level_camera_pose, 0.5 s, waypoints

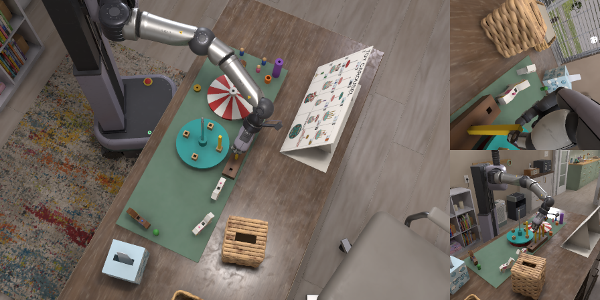R 104 1525 584, -23 97 11, -42 1 -91, 1, tips 12 29 105, 13 50 106, 6 37 62, -8 34 55. Base. Camera 1671, 3 93 35, 100 -4 0
R526881396477597511458501409001t500500500i500500500m500500500r500500500 B500500500

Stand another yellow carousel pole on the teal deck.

R526876396477597511458501409000t501509497i501491496m500500497r500500497
